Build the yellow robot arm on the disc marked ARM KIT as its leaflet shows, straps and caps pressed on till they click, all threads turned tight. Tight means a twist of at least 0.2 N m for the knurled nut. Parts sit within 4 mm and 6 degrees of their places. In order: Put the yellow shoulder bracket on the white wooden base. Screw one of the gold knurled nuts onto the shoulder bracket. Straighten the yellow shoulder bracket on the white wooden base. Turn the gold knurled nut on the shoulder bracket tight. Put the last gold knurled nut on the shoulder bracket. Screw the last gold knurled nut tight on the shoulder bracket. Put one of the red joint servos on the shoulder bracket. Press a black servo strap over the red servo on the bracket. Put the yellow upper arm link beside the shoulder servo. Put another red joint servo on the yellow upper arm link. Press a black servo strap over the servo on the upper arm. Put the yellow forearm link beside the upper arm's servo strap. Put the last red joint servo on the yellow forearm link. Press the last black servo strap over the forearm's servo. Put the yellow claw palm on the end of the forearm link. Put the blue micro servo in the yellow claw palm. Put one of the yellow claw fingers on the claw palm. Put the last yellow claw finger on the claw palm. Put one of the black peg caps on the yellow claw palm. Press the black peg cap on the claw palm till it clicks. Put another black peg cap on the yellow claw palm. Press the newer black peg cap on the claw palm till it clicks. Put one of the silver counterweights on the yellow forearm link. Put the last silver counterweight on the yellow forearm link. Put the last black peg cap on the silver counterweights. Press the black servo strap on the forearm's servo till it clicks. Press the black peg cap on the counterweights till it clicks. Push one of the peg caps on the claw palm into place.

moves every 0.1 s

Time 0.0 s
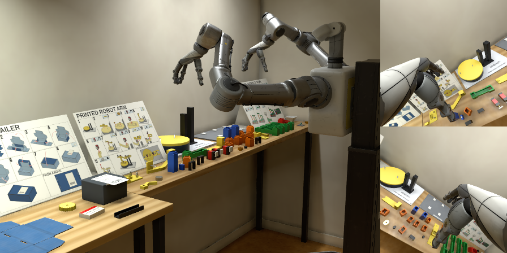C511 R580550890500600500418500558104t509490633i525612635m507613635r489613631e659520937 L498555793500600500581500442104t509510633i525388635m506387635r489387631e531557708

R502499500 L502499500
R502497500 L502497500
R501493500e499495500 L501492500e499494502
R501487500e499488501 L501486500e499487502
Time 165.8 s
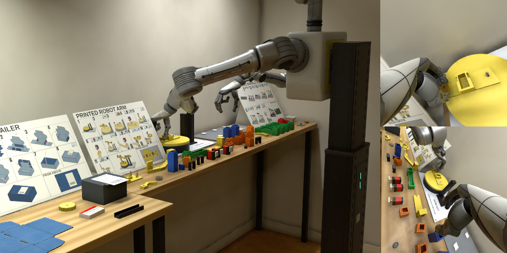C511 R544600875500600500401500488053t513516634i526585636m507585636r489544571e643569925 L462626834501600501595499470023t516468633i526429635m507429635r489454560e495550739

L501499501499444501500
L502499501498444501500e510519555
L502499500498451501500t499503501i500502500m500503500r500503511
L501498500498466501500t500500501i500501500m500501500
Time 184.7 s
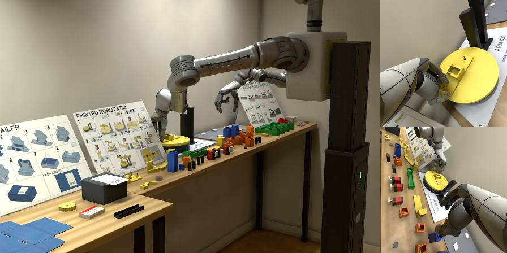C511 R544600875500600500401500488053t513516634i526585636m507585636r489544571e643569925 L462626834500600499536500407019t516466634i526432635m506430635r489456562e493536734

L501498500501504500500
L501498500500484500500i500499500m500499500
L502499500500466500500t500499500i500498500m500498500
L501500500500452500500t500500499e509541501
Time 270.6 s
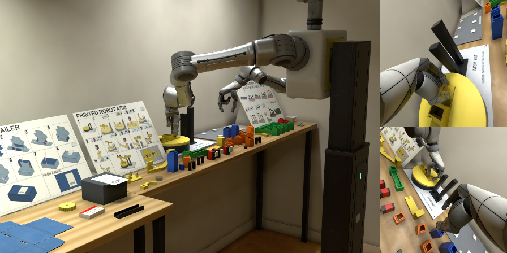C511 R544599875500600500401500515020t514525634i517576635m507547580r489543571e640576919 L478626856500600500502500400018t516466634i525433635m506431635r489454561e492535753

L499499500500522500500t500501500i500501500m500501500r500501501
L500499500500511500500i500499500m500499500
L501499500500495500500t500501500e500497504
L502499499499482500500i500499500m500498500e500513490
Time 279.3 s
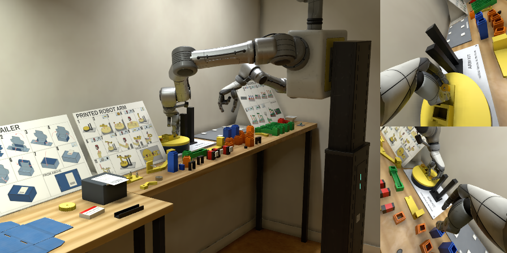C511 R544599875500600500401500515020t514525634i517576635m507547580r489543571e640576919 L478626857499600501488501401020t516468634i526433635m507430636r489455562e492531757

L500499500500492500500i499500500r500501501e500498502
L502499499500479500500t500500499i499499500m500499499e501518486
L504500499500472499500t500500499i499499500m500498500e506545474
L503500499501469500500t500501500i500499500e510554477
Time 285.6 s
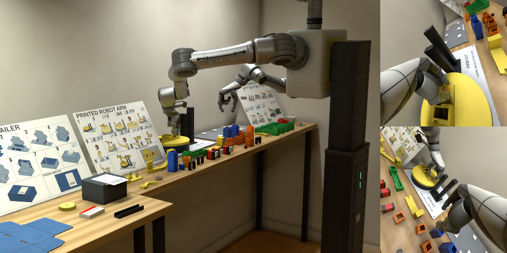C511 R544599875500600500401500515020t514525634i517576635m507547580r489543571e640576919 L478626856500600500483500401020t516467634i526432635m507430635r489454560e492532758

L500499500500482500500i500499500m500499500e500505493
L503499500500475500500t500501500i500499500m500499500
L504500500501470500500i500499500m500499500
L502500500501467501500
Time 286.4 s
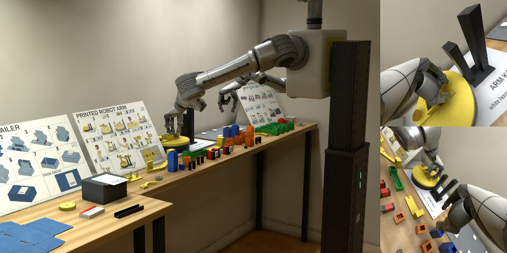C511 R544599875500600500401500515020t514525634i517576635m507547580r489543571e640576919 L478626857501600501575500434024t515469634i526430635m507428635r489454560e499558751

L502499501499446501500t500498500i499502500m500501501r500503511
L502500500499461502500t500500501i499501500
L502500499499479501500t500493498i499503499m499502499r500501507
L502500499499502501500t501487496i499506498m499505497r500499498e499498503
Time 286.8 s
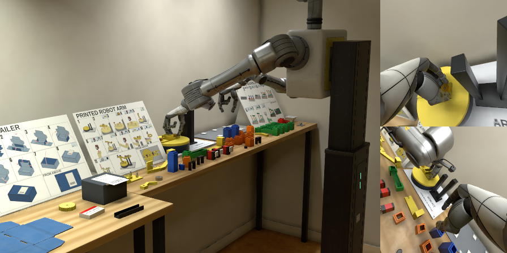C511 R544600876500600500401500515020t514525634i517576635m507547580r489543571e640576919 L478626857500600502599500486021t515468634i525431635m507429635r489457570e505566763

L501500499499523501500t501487496m500505498r500500497e491488486
L500499498499541500500t500489497i499506498m500505498r500500497
L500499498499553500500t501487496i499507498m500506498r500500497
L501499498500558500500t501486496e484467472
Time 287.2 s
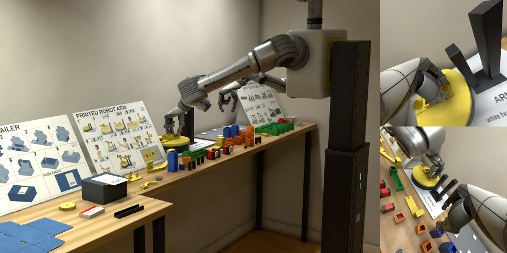C511 R544599875500600500401500515020t514525634i517576635m507547580r489543571e640576919 L479626857499600500578500437018t516466634i525433635m507431634r489456566e500559753

L500499498501555499500t501485496m500506498r500499497
L500499498501544499500t500486496r500499497
L500498499501533499500t500486496r500499497
L500499499501529499500t500486495e491458520
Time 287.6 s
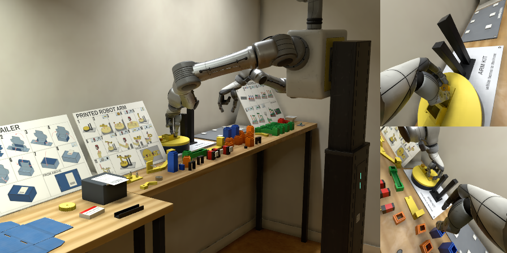C511 R544599875500600500401500515020t514525634i517576635m507547580r489543571e640576919 L479626857499600500522500402018t516466634i525433635m507431634r489455562e494543750

L500499499500528500500t500490497i500505499m500504499
L499498499500524500500t500497500i500501500m500501500r500500501
L499498500500517500500t500500501i500499500m500499500
L500498500500501500500t500501500
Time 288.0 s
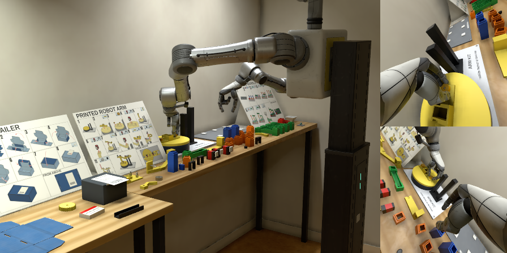C511 R544599875500600500401500515020t514525634i517576635m507547580r489543571e640576919 L478626857499600501488501401020t516468634i526432635m507430635r489455562e492529759

L501499499500485500500i500499500m500499500e500504494
L503500500500476500500t500500499m500499500e503535477
L504500499500471499500i499500500
L501499499501468500500m500501500
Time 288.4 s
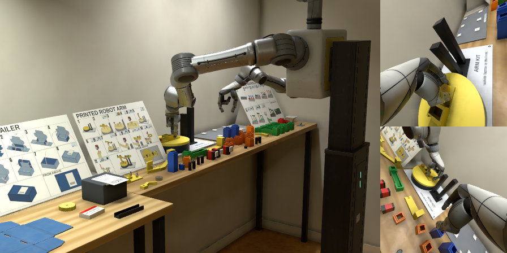C511 R544599875500600500401500515020t514525634i517576635m507547580r489543571e640576919 L478626857500600500518500402023t515469634i525431635m507428635r489455563e493539752

L501499500501464501500
L501501500500454501500m500501500
L502501500500446500500t500499500
L502500501501443500500e517535532
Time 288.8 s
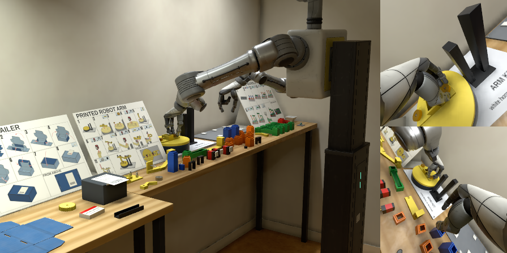C511 R544599875500600500401500515020t514525634i517576635m507547580r489543571e640576919 L478625857501600501575500434023t515469634i525431635m507429635r489455563e499557751

L502500500500446501500i501499500m500499500r500502509
L502499500499460501500i501500500
L502500499498479501500t500493498i500503499m500503499r500501505
L502500498498502501500t501487496i499507498m500507498r500499497
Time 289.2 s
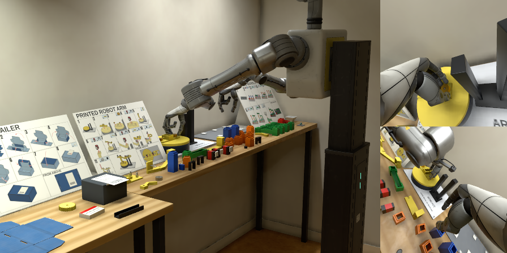C511 R544600876500600500401500515020t514525634i517576635m507547580r489543571e640576919 L478625857500600502599500486021t516468633i525431635m507429635r489457571e504565763

L501500498499523500500t501486496i499507498m500507498r500500497e491489485
L501500498500541500500t500488497i499505499r500500497
L501500498500553500500t501487497i499505499r500500497e484473467
L501500498500558500500t501487497
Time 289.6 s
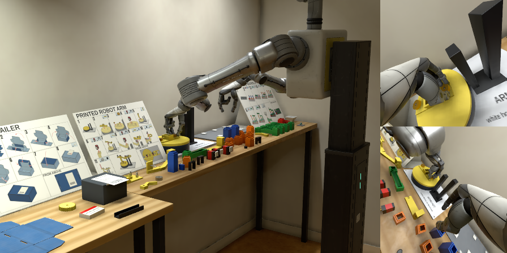C511 R544599875500600500401500515020t514525634i517576635m507547580r489543571e640576919 L479626857499600500578501437018t516466633i525433635m507431634r489456566e499558753

L500500498500555499500t501487496r500499497
L500499499501543499500t500487496r500499497
L500499499501533499500t500487496r500499497e490462509
L501499499500529499500t500487496
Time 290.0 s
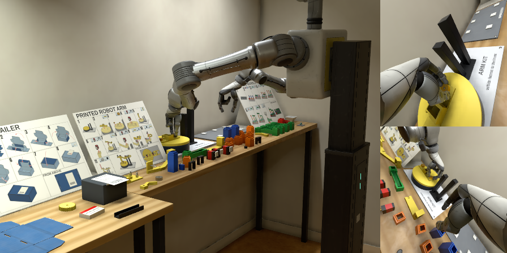C511 R544599875500600500401500515020t514525634i517576635m507547580r489543571e640576919 L479626857499600500522500402018t516466633i525433635m507431634r489455562e494542750

L500499499500527499500t500487496r500499498
L499499499500524500500t500487496
L500499500500520500500t500487496r500499499
L501499500500512500500t500487496
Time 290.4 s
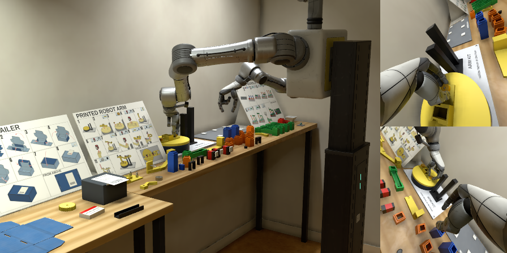C511 R545599875500600500401500515020t514525634i517576635m507547580r489543571e640576919 L478626856499600501487500401018t516466633i525433635m507431635r489454560e492529759

Lt500487496
Lt500487496
Lt500487496m499506498
Lt500487496
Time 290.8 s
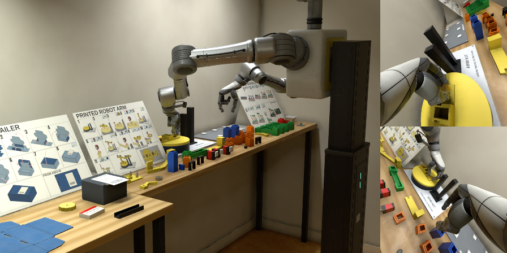C511 R544599875500600500401500515020t514525634i517576635m507547580r489543571e640576919 L478626856500600501483501401018t516466633i525433635m507431635r489454560e492529759

Lt500487496
Lt500487496
Lt500490497i500504498m500505498
Lt500497499i500501499m500502499
L500499501500499500500t500501500i500499500m500499500
L499499500500492500500
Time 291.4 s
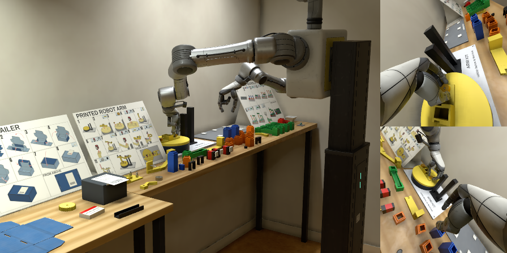C511 R544599875500600500401500515020t514525634i517576635m507547580r489543571e640576919 L478626857500600500485500401021t516468633i525432635m506430635r489454560e492529759

L500499500500483500500i500499500m500499500e499498499
L504500500500477500500e501523481
L505500499501473500500t500499500e505548471
L502499499501469500500
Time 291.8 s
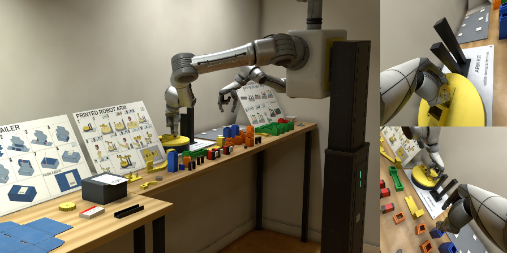C511 R544599875500600500401500515020t514525634i517576635m507547580r489543571e640576919 L479626857500600500521500402022t515468634i525431634m506429635r489454560e493537753

L501499499501466500500
L501500500501458501500m500501500
L501500501501448501500t500499499i499501500e515542514
L501500501500443501500
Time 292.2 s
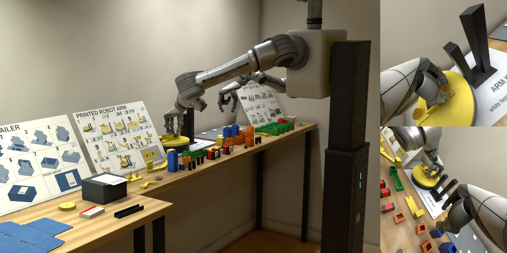C511 R544599875500600500401500515020t514525634i517576635m507547580r489543571e640576919 L478625857500600501577500437022t516468633i525431635m506429635r489454560e498555751

L502500501500443501500t500502501i500498501r500503511
L502500500499455501500t499502501e515521536
L502500499499472500500t500495500i500501500m500501500r500501507
L502500499499495500500t501487497i500506499m500506499r500499499
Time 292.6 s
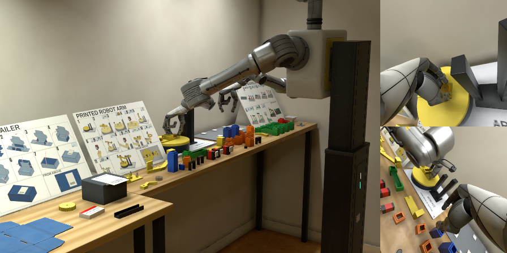C511 R544600876500600500401500515020t514525634i517576635m507547580r489543571e640576919 L478626857500600502599500487021t516468634i525430635m506430635r489456570e503564763

L502500498499516501500t501483495i499509498m500508498r500500497
L501499498499536501500t501486496m500508497r500500497e489485475
L500499498499551500500t501486496i499507498m500510497r500500497
L500499498500557499500t501486496r500500497e484468470
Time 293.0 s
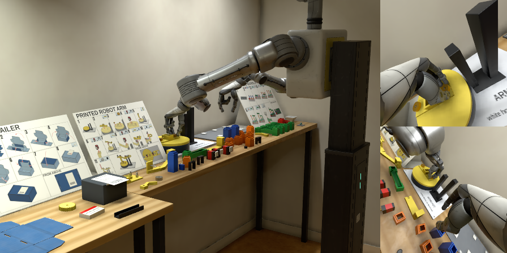C511 R544599875500600500401500515020t514525634i517576635m507547580r489543571e640576919 L479626857499600500575500434018t516466634i525433635m506431635r489456566e500559754

L500499498500557499500t501486496m500508497r500500497
L500499498501547499500t501487496i500504498m500507497r500499497
L500499498501536499500t500489497i500504499m500506498r500499497e490463506
L500499499501530500500t500490497i500503499
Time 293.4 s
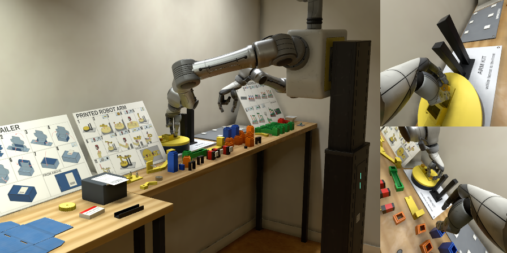C511 R544599875500600500401500515020t514525634i517576635m507547580r489543571e640576919 L479626857499600500520500402018t516466634i526433635m506431635r489455562e494543750

L500499499501528500500t500490497r500499498
L498499499500525500500t500495499i500502500m500503499r500499500e496465529
L498498500500521500500t500499500i499500500m500500499r500500501
L501498500500508500500t500501500i499500500m500499500
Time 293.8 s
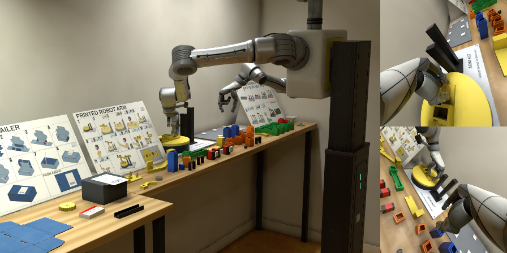C511 R544600875500600500401500515020t514525634i517576635m507547580r489543571e640576919 L478626857499600501488501401020t515468634i526431635m506431634r489455562e492530758

L501498499500492500500m500498500r500501501
L503499499499481499500i500499499m500498500e501513489
L505500500500476499500t500501500i500499499m500497500e504542477
L503500499501473500500t500502499i500498499e508551475
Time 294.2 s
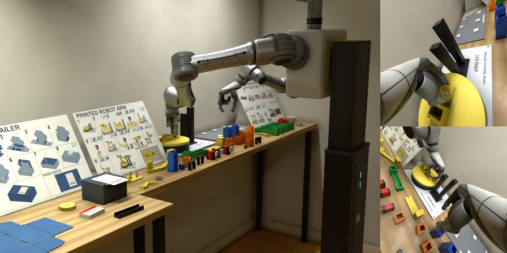C511 R544600875500600500401500515020t514525634i517576635m507547580r489543571e640576919 L479626857500600500516500401024t515470634i526430634m506428635r489456563e493536753

L500499499501470500500i500499500
L501500500501463500500t500502500i500499500m500499500r500500502
L502500500500457501500i500498501r500501505
L501499500500464501500r500501506e510527511
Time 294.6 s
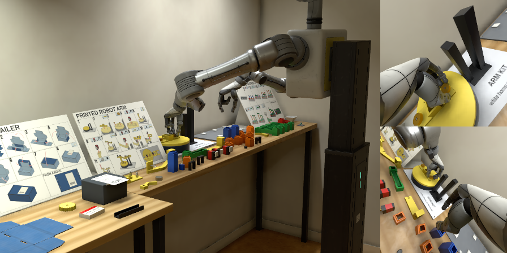C511 R544599875500600500401500515020t514525634i517576635m507547580r489543571e640576919 L478625857500600501566500425028t515472634i526428635m506427635r489456566e497554749

L502500500500477501500i500498501m501499501r500501505
L502502500500489501500r500500503
L501504500500496500500r500500502
hold
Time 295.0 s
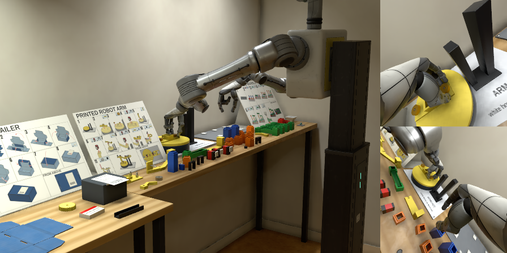C511 R544599875500600500401500515020t514525634i517576635m507547580r489543571e640576919 L478626857500600501576501436029t515472634i526426636m507427635r489457571e499558752

Lr500500501
L502500499
hold
Li500502500m500502500
L501499499t501497501i500505500m500505500
L501498500i500501500m500505500
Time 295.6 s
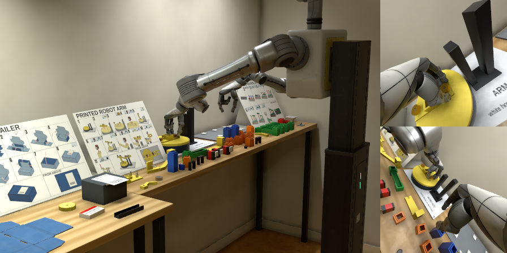C511 R544600875500600500401500515020t514525634i517576635m507547580r489543571e640576919 L478626857500600501576501435026t515470634i526428636m507430636r489457571e499558752

Lt501496501m500505500
Lt501495500m500501500
L502498499t500498499i500502499m500502499
L501498499500501500500t502484495i499509498m499509496r500500499
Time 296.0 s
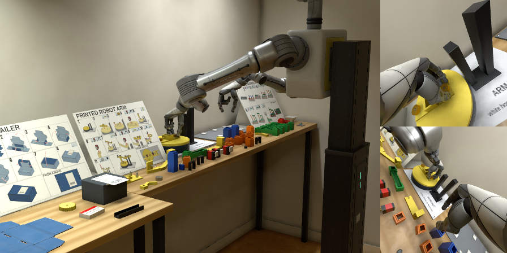C511 R544599875500600500401500515020t514525634i517576635m507547580r489543571e640576919 L479626857500600501576501435022t516468634i526429635m507430636r489457571e499558752

L501499500500507500500t503470488i498516495m499517492r500500497
L501498500500515500500t505462482i497518494m499522490
L501498499500524500500t503469487i498513495m499517492r500500497
L501498499500532500500t502474490i499511497m499515494r500500497e491476495
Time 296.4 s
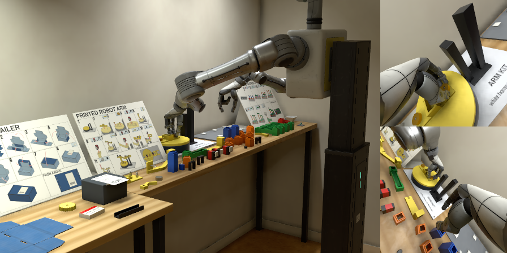C511 R544599875500600500401500515020t514525634i517576635m507547580r489543571e640576919 L478626857500600500556500417016t516465634i525432635m506432635r489457567e498555749

L502498499500536500500t502474490i499512496m499514494r500500497
L502498500500536500500t502472488i498514495m500516493r500500497e489461509
L502498500501531500500t503468486i497516495m501517492r500499497
L502498500500527499500t503465484i497517494m501519491r500499497
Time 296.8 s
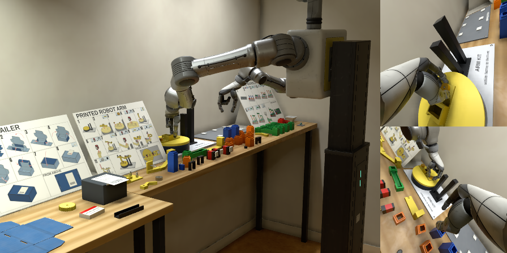C511 R544600875500600500401500515020t514525634i517576635m507547580r489543571e640576919 L478627856499600501510501401015t516464633i526432635m505433635r489456563e493540751

L501498500500525500500t503465483e496463528
L502498501500525501500t503465483i497518493m500518491r500499498e500488521
L503498501499525500500t503465483e504516510
L503498501499525499500t503465484r500499499
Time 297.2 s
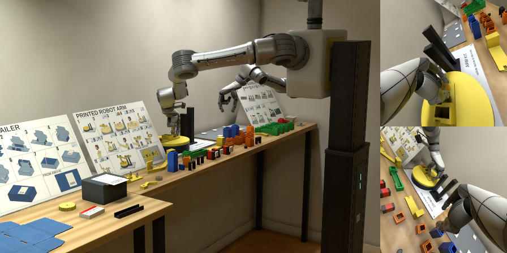C511 R544599875500600500401500515020t514525634i517576635m507547580r489543571e640576919 L478626856499600501475501403015t516464633i526432635m505434635r489455561e493534758

L504498500500522499500t503465484r499498499
L505498501500516499500t502465483i496520492m501516492
L507497500499509500500t502465483m501513493
L507497499t502465483m501511494
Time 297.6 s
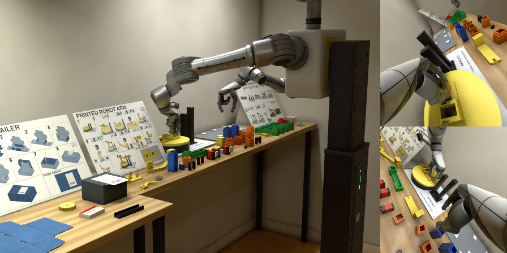C511 R544600875500600500401500515020t514525634i517576635m507547580r489543571e640576919 L477626857499600502458501409014t516464633i525431635m505437634r488453560e494540760

Lt502465483
Lt502465484
L503498499500500500500t502465484i497521492
Lt502465484
Lt501465483
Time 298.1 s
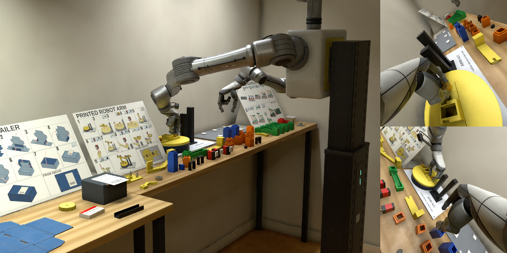C511 R544599875500600500401500515020t514525634i517576635m507547580r489543571e640576919 L477626857499600502458501409014t516464633i525430635m506437634r488453560e494540760

L503498499t501465483m500511494
L502499499500500500500t501465483
Lt501466484
Lt501466484
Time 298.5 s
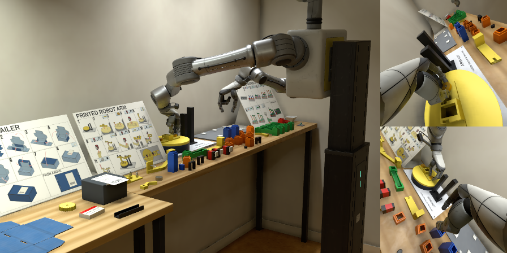C511 R544599875500600500401500515020t514525634i517576635m507547580r489543571e640576919 L476627857499600502458502409014t516464633i525430635m506437634r488453560e494540760

Lt501466484i497522491
L501499500500500500500t500466484m500510495
Lt500466484
Lt500466484
Lt500466484
Lt500466484
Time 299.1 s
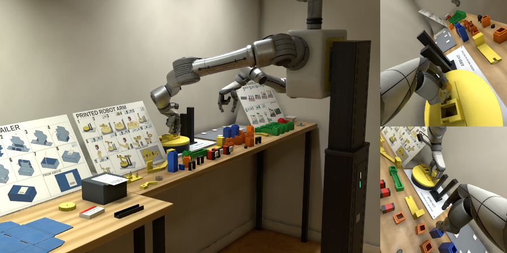C511 R544599875500600500401500515020t514525634i517576635m507547580r489543571e640576919 L476627857499600502458502409014t516464633i526430635m507437634r488453560e494541760

L503498499t499482494i498512497m500505498
L506497498499501499500t500499500i500501500m500501500
L508497498498501499500t500501500i500499500m500500499
Lm500500499
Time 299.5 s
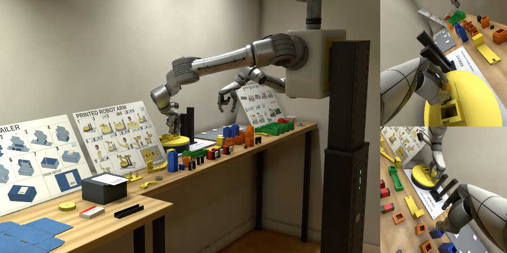C511 R544600876500600500401500515020t514525634i517576635m507547580r489543571e640576919 L477626857500600501457501410019t516468634i526429635m506435635r488453560e494540760

L507498498t500499499i500499500m501500499
Lt500498499i500498500m500500499
L503499499500495500500t500501499i500495500m500497499
L502500499500485500500t500503499m500494499r500502505
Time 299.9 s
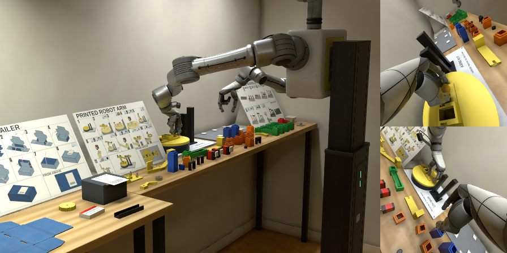C511 R544599875500600500401500515020t514525634i517576635m507547580r489543571e640576919 L478626857499600501463501407025t515470633i526426635m506431634r488453560e494540759

L501499499500478500500t500503500i500498500m501494500r500501505e496478497
L500499499500475500500i500501500r500501506
L501499499500475500500m500499501r501501505e498488495
L504500499500476500500t500500501i500502500r501501505e501517483
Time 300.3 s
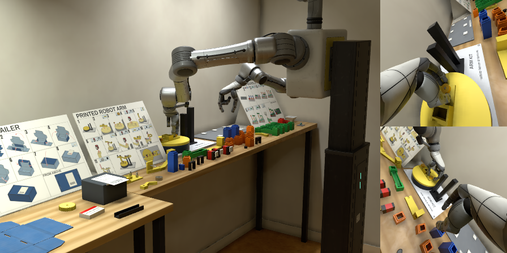C511 R544600875500600500401500515020t514525634i517576635m507547580r489543571e640576919 L478626857500600499498499400030t515473634i526426635m507426635r489455568e492531757

L504500499501477500500t500498501m500502501r500502504
L501500499501479500500t501496500i500504500m500504500
L500500499501484501500t501495500m500505500
L501500499501491501500t501495500i500504500m500505500
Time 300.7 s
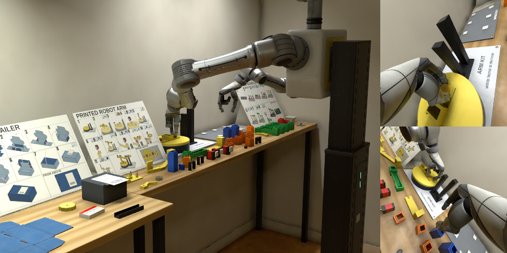C511 R544599875500600500401500515020t514525634i517576635m507547580r489543571e640576919 L478626857500600500525500403023t515469634i526430635m507430636r489457571e494543750

Lt500499500i500504500m500501500
Lt500501500i500504501
L501500499500503500500i500504500m500500499
L501500499500509500500t501485496i499505498m500508497r500499499
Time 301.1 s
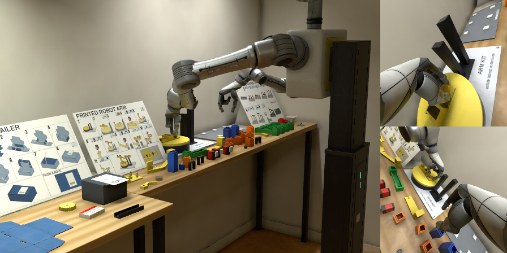C511 R544599875500600500401500515020t514525634i517576635m507547580r489543571e640576919 L479626857500600501522501403021t515469634i526433636m507430635r489457571e494543750

L501499499500516500500t503473491i498511495m499513495r500500497
L501498499500521500500t502475491
L500498499499524500500t503472489i498512495m499514494r500500497e497474525
L500498499499525501500t503470488i498514495m500516493r500500497e501498516
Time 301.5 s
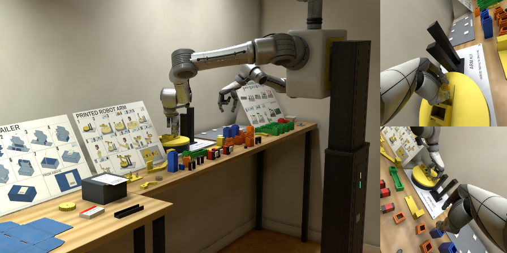C511 R544599875500600500401500515020t514525634i517576635m507547580r489543571e640576919 L478626856499600500491500400016t516465633i526433635m505433635r489457568e492533756

L501498500500527501500t503467486i497517494m500517493r500500497
L502498500500526499500t504464483i496519492m500518491r500499497
L503498500500520499500t504463483i496519493r500499497
L502498500500513500500t503464483r500499497
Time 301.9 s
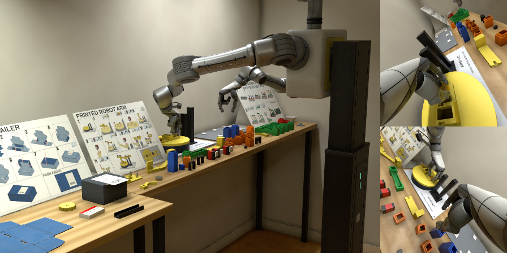C511 R544599875500600500401500515020t514525634i517576635m507547580r489543571e640576919 L478626856500600501460501408016t516465634i524433635m504433635r489456563e494539759

L501497501t503464483r500499497
Lt503464483i498520492m502519491
Lt503464483r500499498
Lt502464483i498519492r500498499
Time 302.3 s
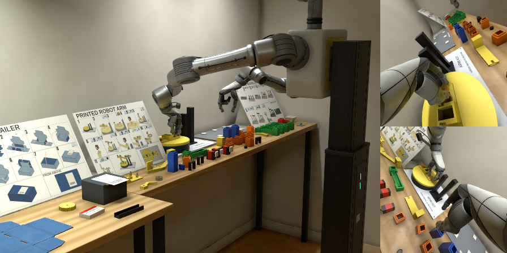C511 R544599875500600500401500515020t514525634i517576635m507547580r489543571e640576919 L478626856500600501458501409016t516465634i525434635m506432635r489454560e494540759

L501499499500500500500t502464483i497517493
Lt502464483
Lt502464483i497515494
Lt502464483
L501499499500500500500t502464483m499521490
